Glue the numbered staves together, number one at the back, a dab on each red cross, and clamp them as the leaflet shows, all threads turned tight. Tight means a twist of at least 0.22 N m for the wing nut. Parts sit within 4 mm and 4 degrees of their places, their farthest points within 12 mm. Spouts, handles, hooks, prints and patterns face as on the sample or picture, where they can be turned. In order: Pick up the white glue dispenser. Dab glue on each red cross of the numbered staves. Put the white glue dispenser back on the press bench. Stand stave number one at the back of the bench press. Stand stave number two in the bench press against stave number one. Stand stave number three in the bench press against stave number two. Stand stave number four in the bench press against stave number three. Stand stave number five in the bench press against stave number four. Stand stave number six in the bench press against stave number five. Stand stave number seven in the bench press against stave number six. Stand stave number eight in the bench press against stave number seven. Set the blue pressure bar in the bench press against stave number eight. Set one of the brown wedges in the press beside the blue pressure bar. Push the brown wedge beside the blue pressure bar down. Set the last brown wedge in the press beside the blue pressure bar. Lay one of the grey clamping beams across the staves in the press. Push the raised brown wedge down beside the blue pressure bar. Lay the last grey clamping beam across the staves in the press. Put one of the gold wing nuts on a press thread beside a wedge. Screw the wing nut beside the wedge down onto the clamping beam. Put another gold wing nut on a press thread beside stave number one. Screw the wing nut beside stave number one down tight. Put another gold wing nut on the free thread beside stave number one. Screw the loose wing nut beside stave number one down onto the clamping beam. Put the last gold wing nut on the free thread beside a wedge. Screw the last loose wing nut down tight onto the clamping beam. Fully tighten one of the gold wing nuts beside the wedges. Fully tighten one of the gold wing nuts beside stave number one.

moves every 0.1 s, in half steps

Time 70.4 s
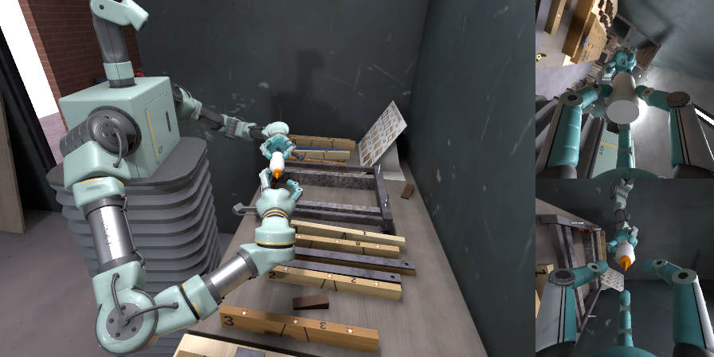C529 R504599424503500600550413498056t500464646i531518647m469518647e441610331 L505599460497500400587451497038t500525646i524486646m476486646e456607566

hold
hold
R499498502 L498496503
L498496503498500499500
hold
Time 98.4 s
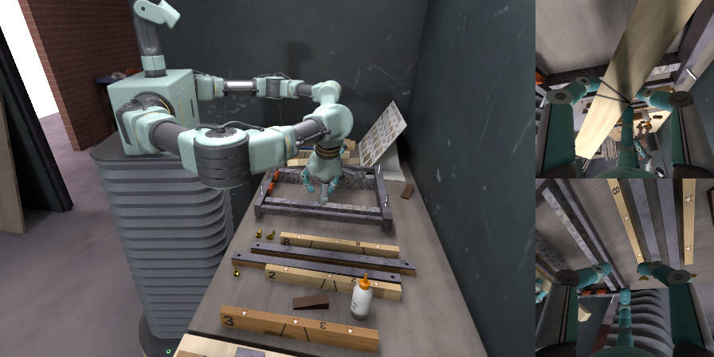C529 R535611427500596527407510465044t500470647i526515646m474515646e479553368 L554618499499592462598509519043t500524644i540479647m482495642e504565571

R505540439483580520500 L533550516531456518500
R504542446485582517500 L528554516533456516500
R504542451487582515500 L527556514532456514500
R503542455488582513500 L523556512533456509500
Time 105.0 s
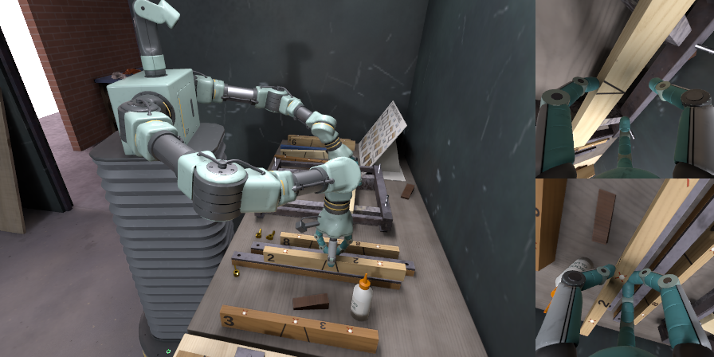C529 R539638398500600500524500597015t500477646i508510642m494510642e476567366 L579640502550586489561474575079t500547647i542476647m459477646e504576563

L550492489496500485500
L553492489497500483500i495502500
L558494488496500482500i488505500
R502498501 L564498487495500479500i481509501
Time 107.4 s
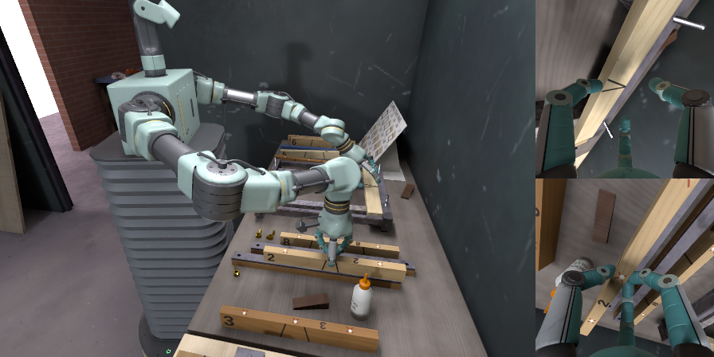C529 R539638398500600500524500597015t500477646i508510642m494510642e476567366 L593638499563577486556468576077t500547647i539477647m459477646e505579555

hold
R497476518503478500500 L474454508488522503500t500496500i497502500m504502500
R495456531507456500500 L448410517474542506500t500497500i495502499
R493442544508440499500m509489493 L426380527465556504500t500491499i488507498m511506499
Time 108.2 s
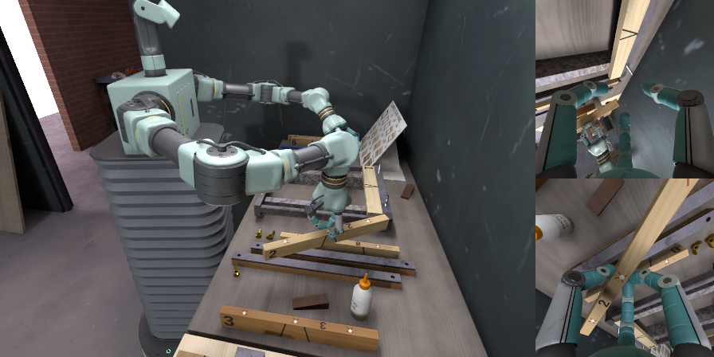C529 R537625410499600508467492594015t500477646i508510642m494510642e478561367 L569609503541565436589486543059t500539646i532482646m468481646e495574587

R492456549510440497500 L376434524477554484500t500505501
R489456552509438494500 L370450526482552477500
R490458555509438494500 L365460525484552474500
R490460557510440493500 L361472527486548468500e429516570
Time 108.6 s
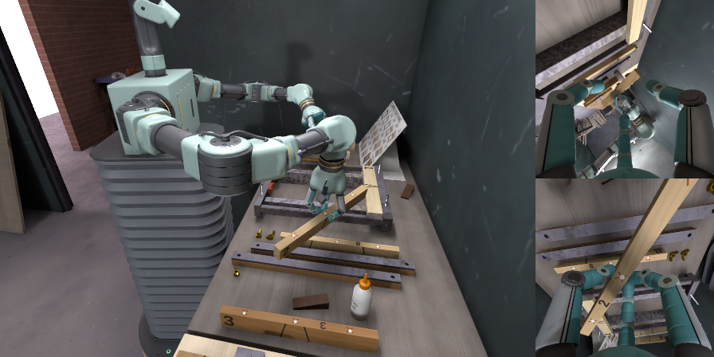C529 R536617420498599513432489573015t500477646i508510642m494510642e480557369 L545600507525552419596475514068t500542647i536480647m464479647e483577603

R490464557510440493500 L362480526489546465500e426518565
R490468557511440491500 L379490523490538466500
R490468557510440490500 L402494515493530472500
R490472557510440490500 L440498508495518484500
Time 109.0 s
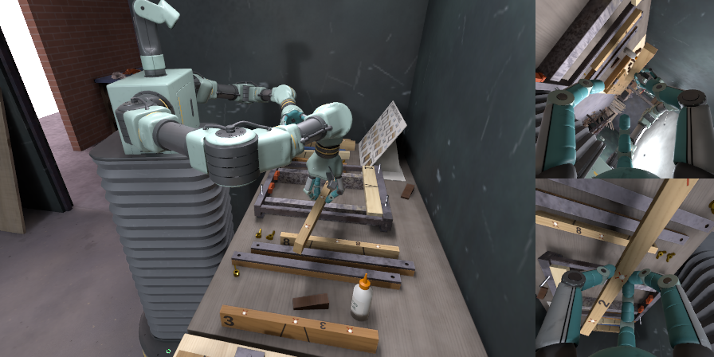C529 R534612431497598519409489540015t500477646i508510642m494510642e483554372 L524598510516543411590456495068t500542647i536479647m464479647e469580615

R492472559511440488500
R491474560511440488500
R491476560512442487500
R490478562512442487500
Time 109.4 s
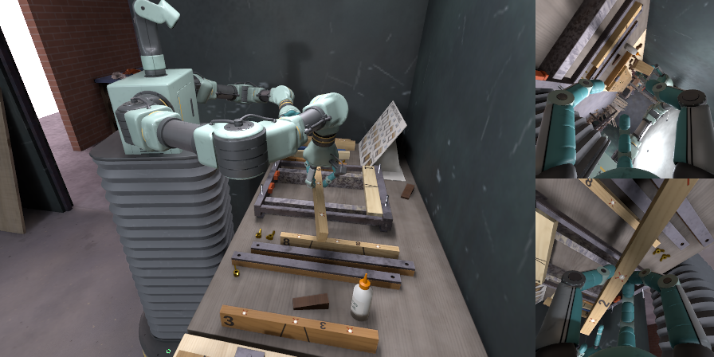C529 R533608443496597525400496501015t500477646i508510642m494510642e487552376 L523599510515542411589455494068t500542647i536479647m464479647e467581616

R488480561511442485500
R488482563512442484500
R488482563512442484500
R490486562512442484500
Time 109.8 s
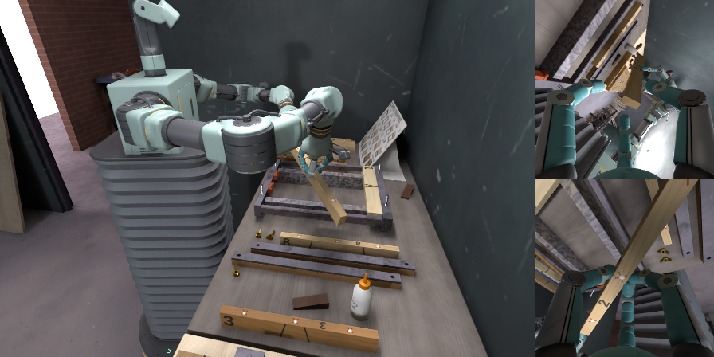C529 R531605455495595530407507464015t500477646i508510642m494510642e490552381 L522599510515542411589455494068t500542647i536479647m464479647e467581616

R490486562511442481500
R490488562511442481500
R488488563513442479500
R488490563513444479500
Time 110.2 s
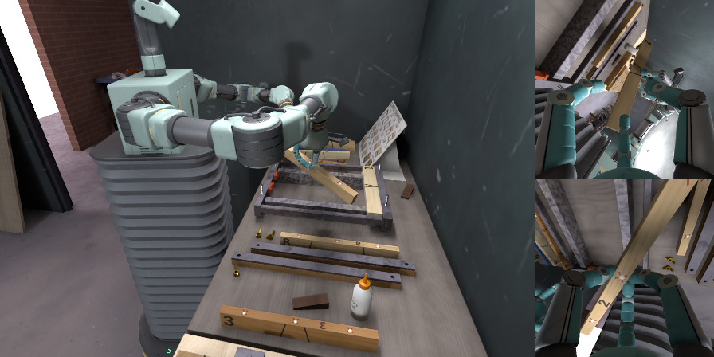C529 R530603467494593535429521433015t500477646i508510642m494510642e494552386 L522599510515542411589455494068t500542647i536479647m464479647e467581616

R488490563513444479500m508488493
R490492562513444479500
R490492562514444478500
R490494562513444475500
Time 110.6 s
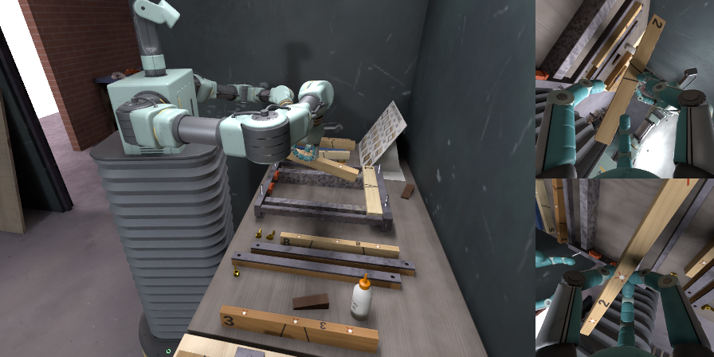C529 R528602479493591541462535415015t500477646i508510642m494510642e498553393 L522599511515542411589455494068t500542647i536479647m464479647e467581616

R488494563513446475500
R488496563513446475500
R488496561513448475500
R491496553512454477500
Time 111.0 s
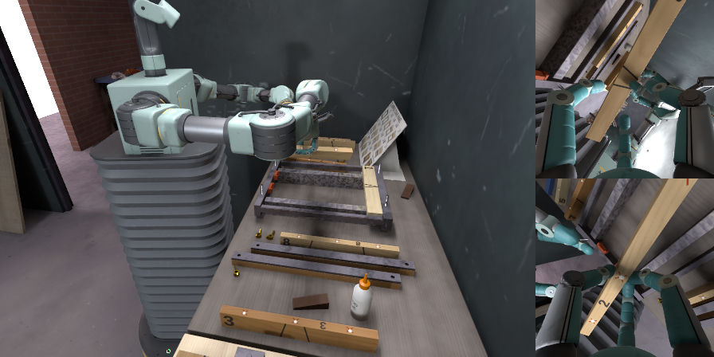C529 R526602492493589545500546411015t500477646i508510642m494510642e501555400 L522599511515542411589455494068t500542647i536479647m464479647e467581616

R492496541509464481500
R494496522505478489500
hold
hold
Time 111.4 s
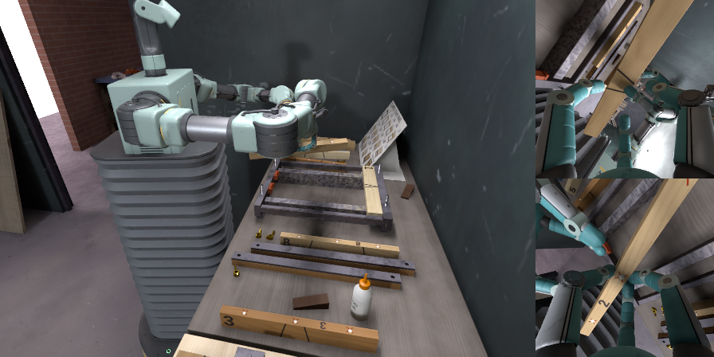C529 R525602496492588547515548413015t500477646i508510642m494510642e502555404 L522599511515542411589455494068t500542647i536479647m464479647e467581616

R498496496
hold
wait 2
R496496495m507487493 L499498494
hold
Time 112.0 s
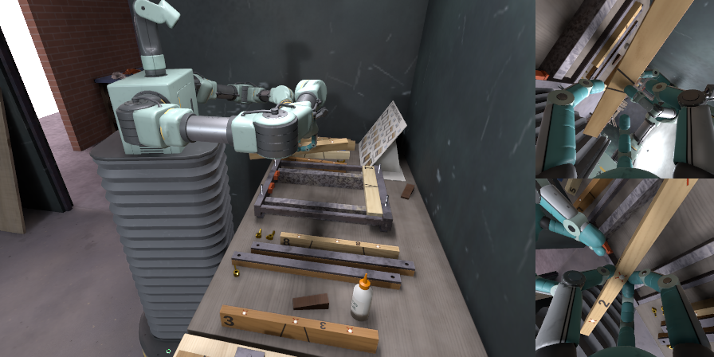C529 R526602496492588547514548413015t500477646i508510642m494510642e502555403 L523599511515542411589455494068t500542647i536479647m464479647e467581616

L499498494
hold
hold
L499498494
L503504480500498500500
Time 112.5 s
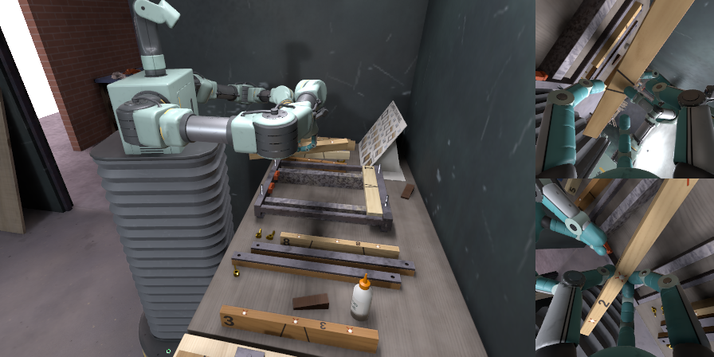C529 R525602496492588547514548413015t500477646i508510642m494510642e502555403 L523599510515542411589455494068t500542647i536479647m464479647e468581615

R498498496 L507510460498496499500
L508516449
L507516450
R497496498 L502512467
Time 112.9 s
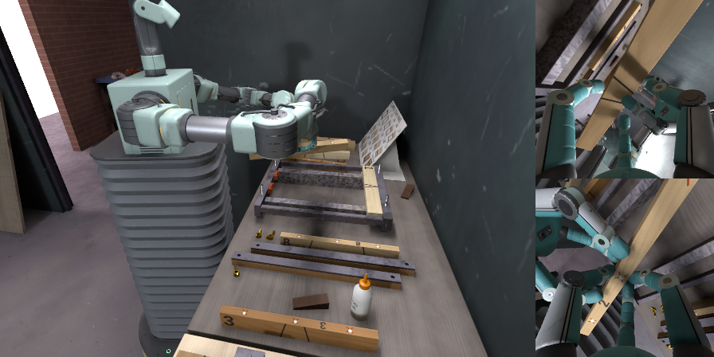C529 R526602495492588547514548413015t500477646i508510642m494510642e502556403 L525602502516542411589455495068t500542647i536479647m464479647e472584611

L499504484
hold
hold
hold
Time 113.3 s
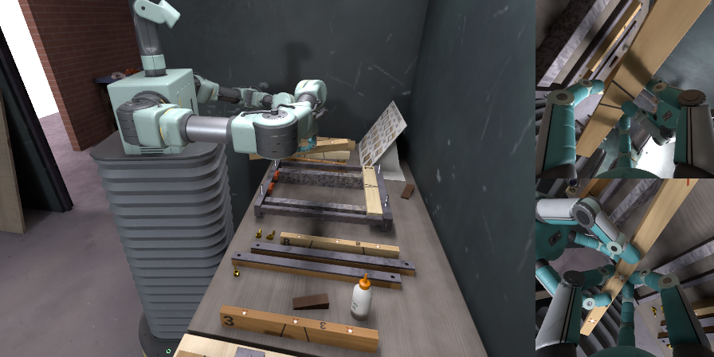C529 R525602496492588547514548413015t500477646i508510642m494510642e502556403 L525603501517542411589455495068t500542647i536479647m464479647e473585609

Lt500495500i495502500m505503500
hold
Lt500494500i495503500
Lt500494500i495503500m505503500
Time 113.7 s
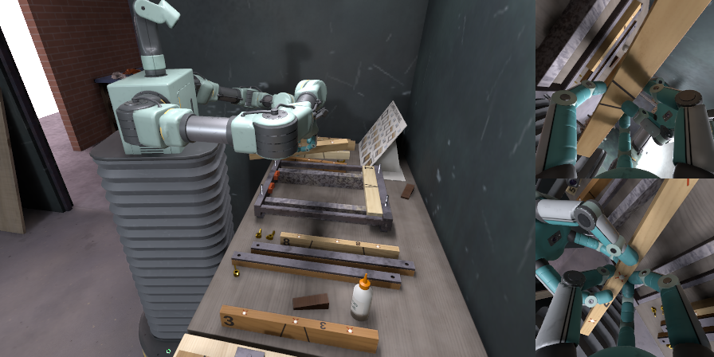C529 R526602496492588547514548413015t500477646i508510642m494510642e502556403 L525603501517542411589455495058t500537647i532481647m468481647e473585609

Lt500494500i500501500m505503500
Lt500494500m505503500
Lt500497499i495503499m504502499
Lt500491497i485509495m512506496
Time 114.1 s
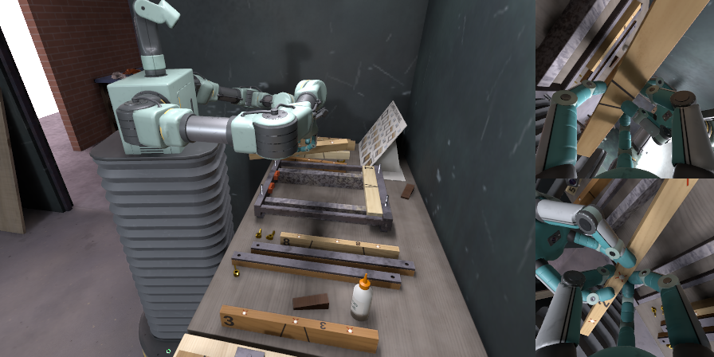C529 R525602496492588547514548413015t500477646i508510642m494510642e502556403 L525603501517542411589455495052t500532647i532481647m472484647e473585610

Lt500485494i476514490m519510491
Lt500483494i474515489m520510491
Lt500486494m517504493
Lt500488495i477516490m513497496
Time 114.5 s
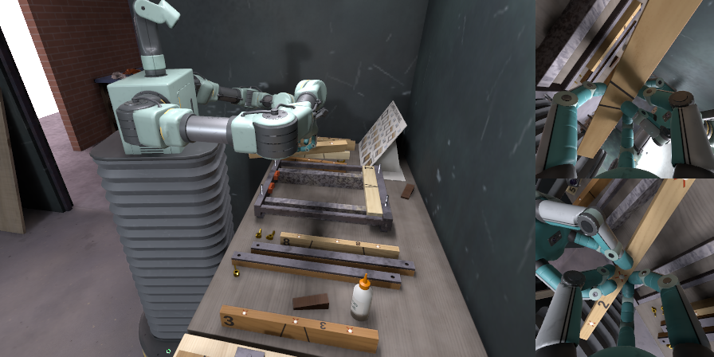C529 R525602496492588547514548413015t500477647i507509642m494510642e502556403 L525603500517542411589455495040t500526645i530481647m479494643e474585609

Li478517490m513495497
Lt500490496i478518490m513494497
hold
Rt500514494i495493496m505489495 Li478519490m514493497
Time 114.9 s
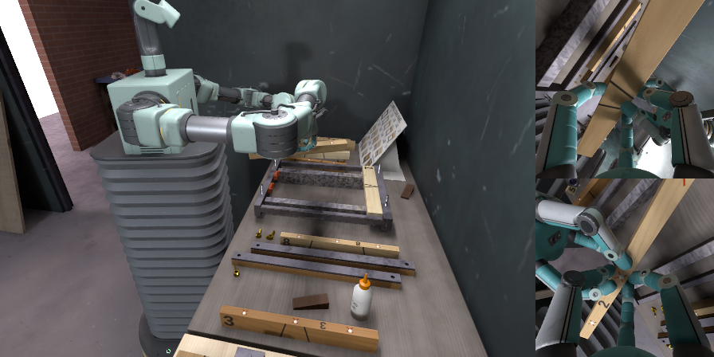C529 R525602496492588547514548413015t500477647i507509642m494510642e502556403 L525603500517542411589455495040t500526645i531481647m479493643e474585609

Rt500505498i498498498m502496498
Rt500499500i501500500m499500500 Lm514492496
Rt500498500i502501500m498501500
Rt500497499i503502500m497502500 Lt500489496i474514490m512505494
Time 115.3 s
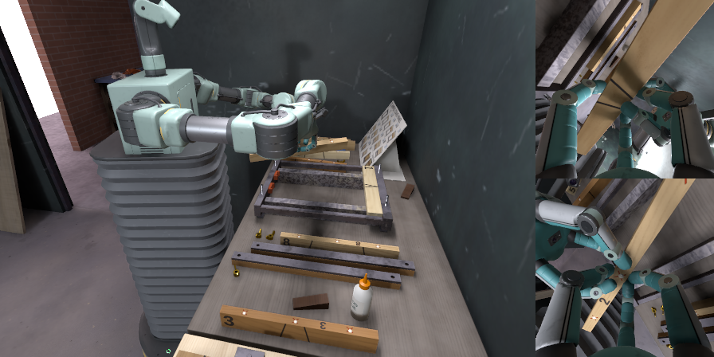C529 R526602496492588547514548413018t500474647i509510642m493510643e502555403 L525603501516542411589455495040t500525644i534482647m482490643e473585609

R497498498t500497499i504502500m496502500
Rt500494500i511504503m487505503
Rt500497500i513504503m486504503 Lt500493497i474515489m511501496
Ri511503503m487503503 Li475517489m511498496
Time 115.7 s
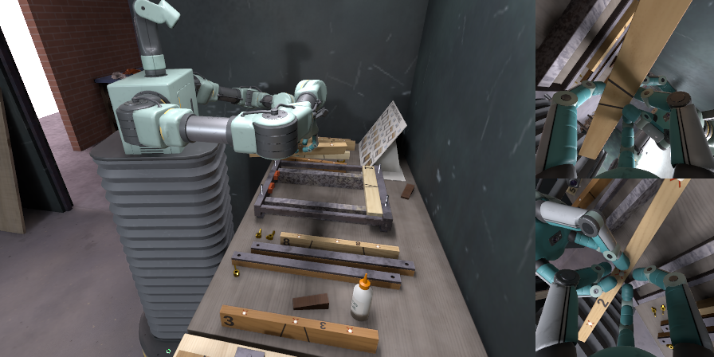C529 R526602496492588547514548413034t500469647i518513644m483514644e502556403 L525603501517542411589455495036t500522644i532480647m482496642e473585610

Ri507502502m492501502
R497496498i504501502m495500501 Lm512497496
R497484490i503500501
R500468483 Li475517489m512496497
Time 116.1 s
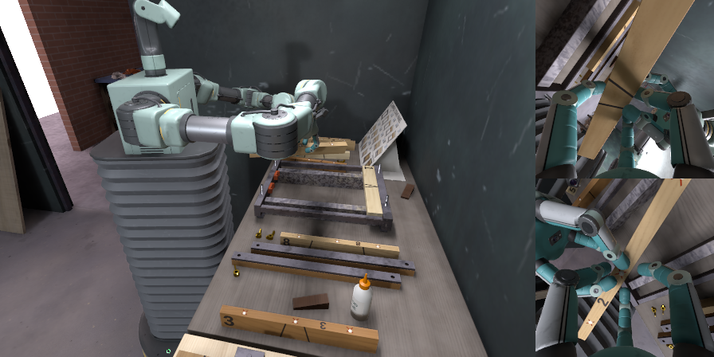C529 R526601495492588547514548413043t500470646i525515646m475515646e502555403 L525603501517542411589455495036t500522644i532481647m482496642e473585609

R502454474
R500448466498500499500 L501496498504500501500
R499462437491506496500 L523496499520498510500
R497480406480514493500 L548496498539494521500
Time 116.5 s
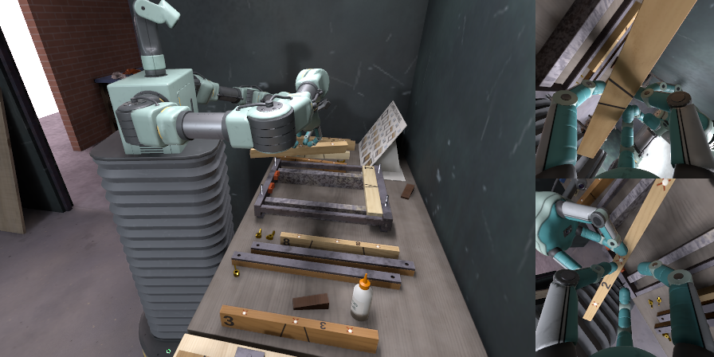C529 R526593489494589546514546412044t500470646i526515646m474515646e500549398 L526603501516546412590457494036t500522644i533481647m482496642e475583609

R496498386475518490500 L566498498549490528500i475517489m512495496
R496506380474520488500 L570504499553488529500
R494514382474520488500 L569512501553484529500
R494518386474520488500 L566518501553480529500
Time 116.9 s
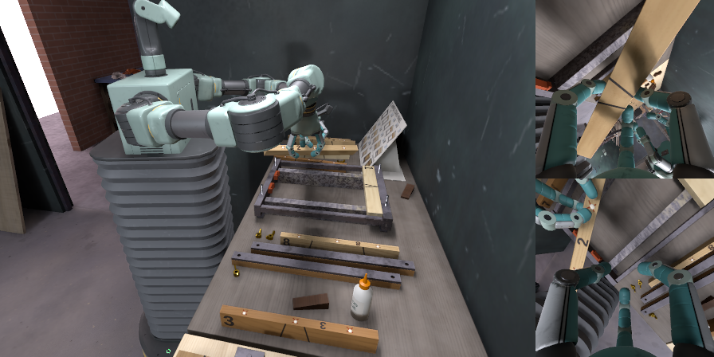C529 R527595466505595531505531405044t500470646i526515646m474515646e492543385 L540605502510574433597478490036t500522643i534482647m483495642e490568597

R494526389474520488500 L560528502550476529500
R496534393473520486500 L558536502547472527500m512494497
R495546398473520486500 L553546502544466525500
R495556405475520487500 L549550501542462523500
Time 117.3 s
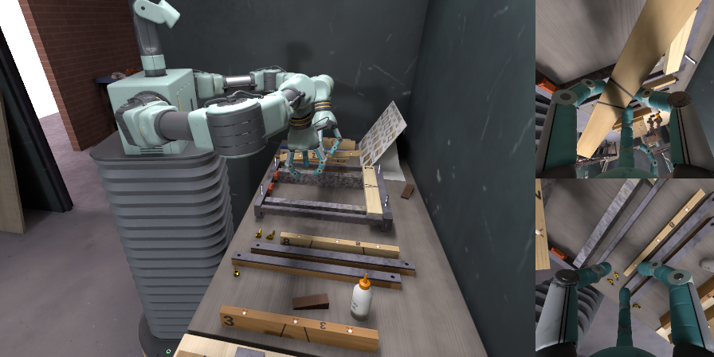C529 R527601445517598513494514401044t500470646i526515646m474515646e484542375 L551613503503592460600498503036t500522643i534482647m483495642e501558579

R495556422479516487500 L542556501538456523500
R497550443483514490500 L537558500536454519500
R497530470 L532562501531450515500
R497512490495504496500 L529562501528448513500
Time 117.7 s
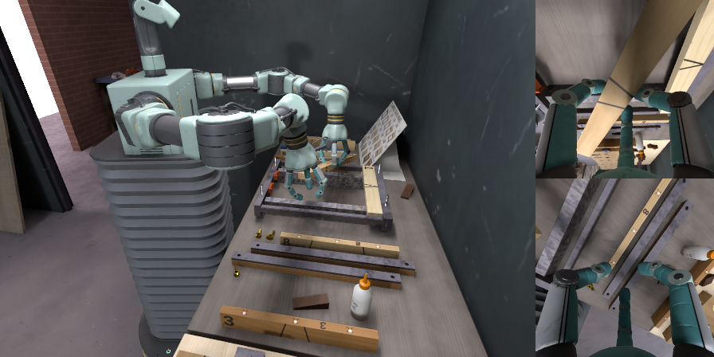C529 R527611433524597501485504401044t500470646i526515646m474515646e481545370 L559625503498599483594508533036t500522643i534482647m483495642e507558560

L525562503527446510500
L520560503526446509500
L513554502521452505500
L509542501516462502500m513493496
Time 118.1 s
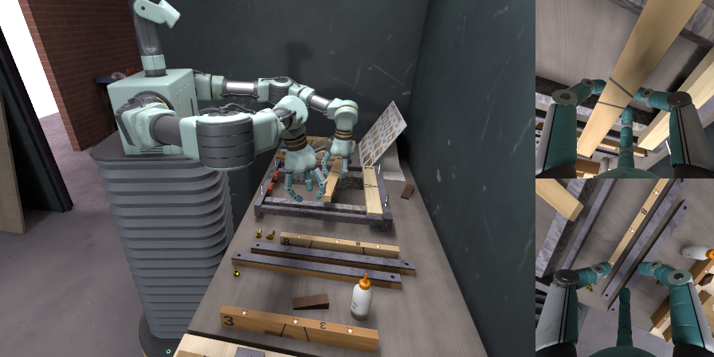C529 R527612432525597500485504401044t500470646i526515646m474515646e481545370 L564637504494600498576506564036t500522643i534482647m483495642e509564544

L503524502510478500500
hold
hold
hold
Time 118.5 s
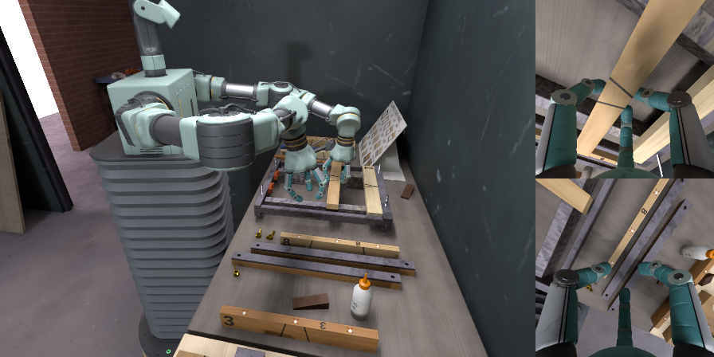C529 R527612433525597500485504401044t500470646i526515646m474515646e481545370 L565641504494600502570503572036t500522643i535482647m483494642e508566539

hold
hold
hold
R498498503 L492494504
hold
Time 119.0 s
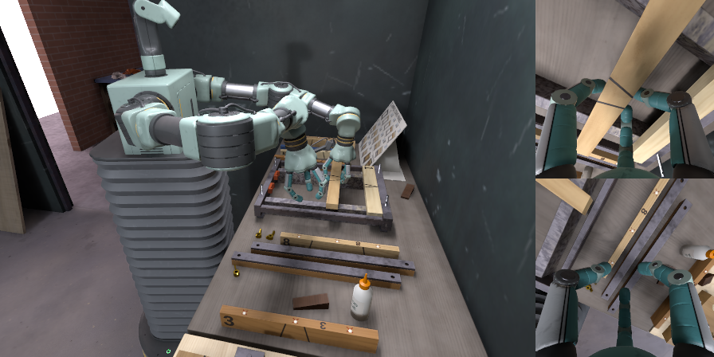C529 R527612433525597500485504401044t500470646i526515646m474515646e481545370 L565641504494600502570503572036t500522643i535482647m483494642e508566539

hold
hold
R498496503 L495494504t500495498i472515489
hold
L495498504499498502500
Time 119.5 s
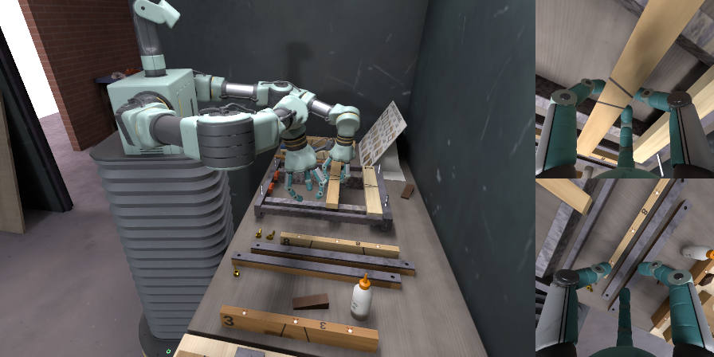C529 R527612433525597500485504401044t500470646i526515646m474515646e481545371 L564640504494600502570503572036t500522643i534482647m483494642e508566540

L494506505499496504500
L492516504499494504500
L492522504
L493522502499498502500
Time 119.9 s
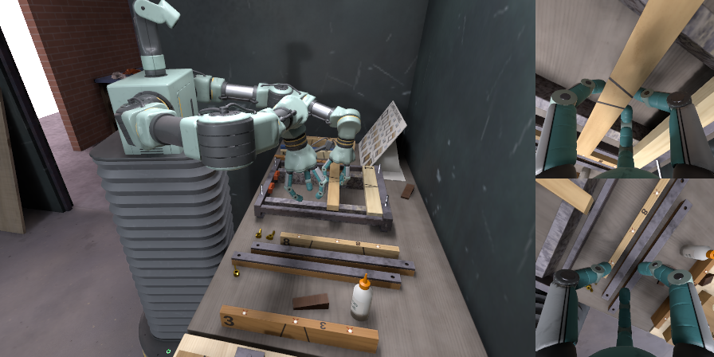C529 R527611433525597500485504401044t500470646i526515646m474515646e481545371 L564644505492600501568505574036t500522643i534482647m483494642e508568538

L495516504
L493510502
hold
hold
